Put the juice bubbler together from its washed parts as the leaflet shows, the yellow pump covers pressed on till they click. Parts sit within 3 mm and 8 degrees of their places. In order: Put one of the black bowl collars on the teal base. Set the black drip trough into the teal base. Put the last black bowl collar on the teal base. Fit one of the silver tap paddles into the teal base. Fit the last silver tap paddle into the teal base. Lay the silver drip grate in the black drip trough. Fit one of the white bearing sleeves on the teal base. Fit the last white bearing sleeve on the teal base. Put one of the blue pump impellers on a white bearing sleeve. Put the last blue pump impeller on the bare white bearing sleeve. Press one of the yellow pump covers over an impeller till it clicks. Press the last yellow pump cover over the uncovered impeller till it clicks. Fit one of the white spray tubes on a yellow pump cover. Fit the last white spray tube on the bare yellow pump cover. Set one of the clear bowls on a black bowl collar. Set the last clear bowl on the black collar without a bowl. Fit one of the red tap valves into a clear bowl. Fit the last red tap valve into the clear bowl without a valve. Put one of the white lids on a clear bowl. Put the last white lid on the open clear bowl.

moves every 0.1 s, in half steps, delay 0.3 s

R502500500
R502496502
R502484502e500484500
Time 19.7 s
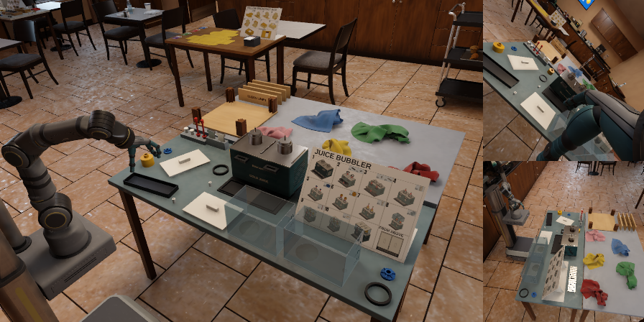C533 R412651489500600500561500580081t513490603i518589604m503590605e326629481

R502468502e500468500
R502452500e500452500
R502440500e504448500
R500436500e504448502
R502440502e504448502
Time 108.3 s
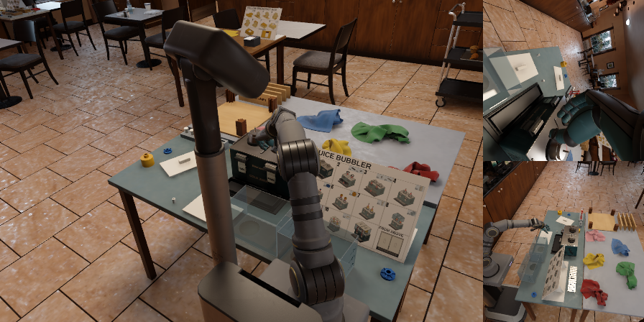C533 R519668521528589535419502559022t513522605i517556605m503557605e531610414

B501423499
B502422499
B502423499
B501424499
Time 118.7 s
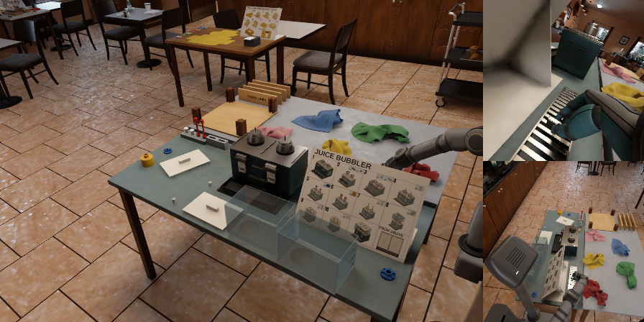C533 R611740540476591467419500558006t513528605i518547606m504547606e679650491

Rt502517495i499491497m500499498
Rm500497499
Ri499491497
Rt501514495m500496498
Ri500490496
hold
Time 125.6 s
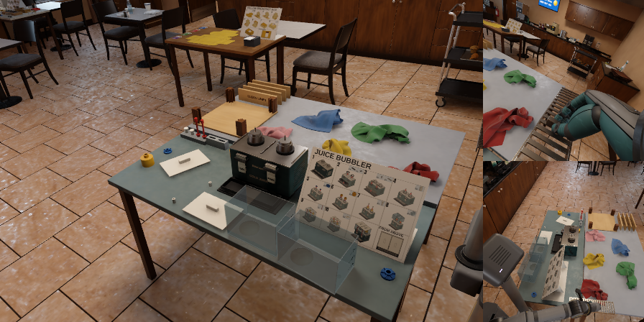C533 R696653510467591523558500581003t514531605i518546606m504547605e683603397

B430499500
B427499500
B424498500
B422498500
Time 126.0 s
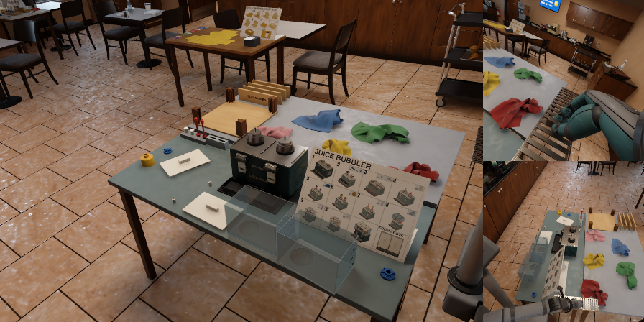C533 R681653489467591524558500581003t514531605i518546606m504547605e667603376

B422498500
B422499500
B423499500
B425499500
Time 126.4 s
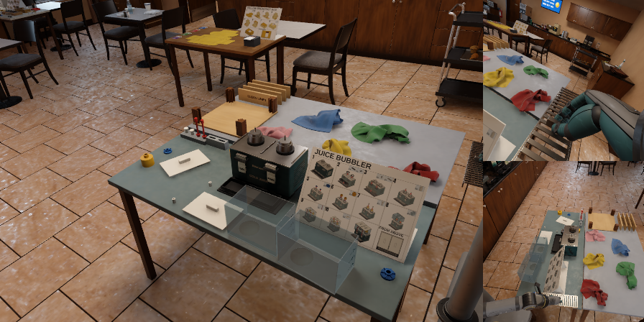C533 R663653465467591524558500581003t514531605i518546606m504547605e649603351

B429499500
B432499500
B436499500
B441498500
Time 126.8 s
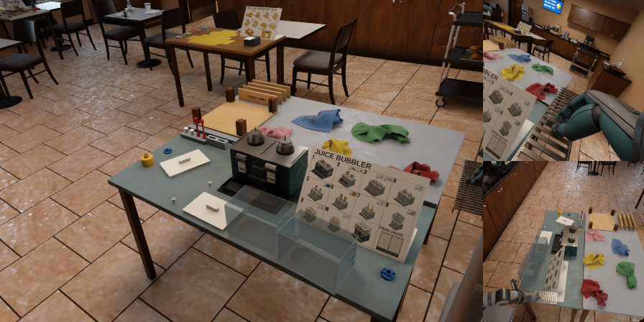C533 R644653440467591524558500581003t514531605i518546606m504547605e631603327

B448499500
B454499500
B461499500
B468499500
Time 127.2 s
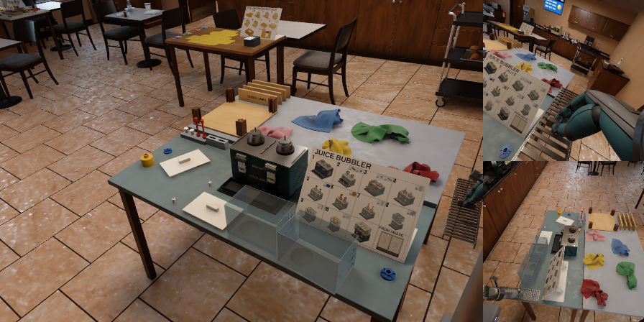C533 R629653420467591524558500581003t514531605i518546606m504547605e617603308

B476500500
B484500500
hold
B498501500
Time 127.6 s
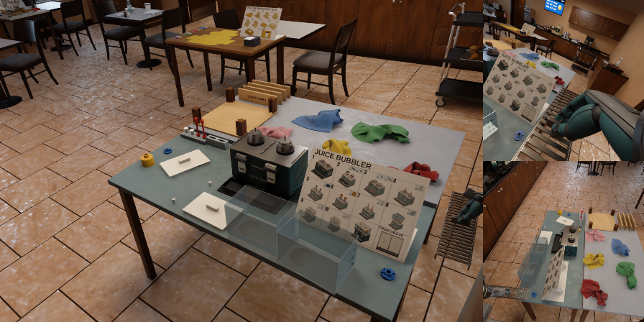C533 R621653408467591524558500581003t514531605i518546606m504547605e609603297

B500505500
B500510500
Rt502514495m500497499 B500515500
B500520500
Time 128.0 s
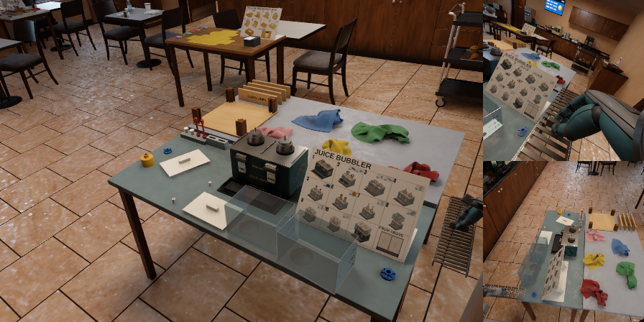C533 R619653406467591524558500581003t514531605i518546606m504547605e607603296

B500525500
B500529500
B500534500
B499538500
